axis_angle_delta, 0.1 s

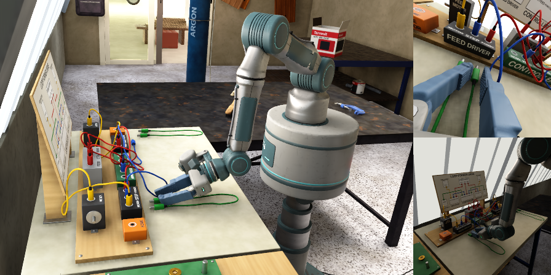R 582 329 22, 90 5 -42, 12 -98 13, 20. Base. Camera 630 1396 655, -15 -91 -38, -99 13 7

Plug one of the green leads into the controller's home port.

position: 0.1 0.2 -0.3; rotation: -0.49 0.69 -0.53 0.1; gripper: 1.8
base: 0.0 0.0 0.0
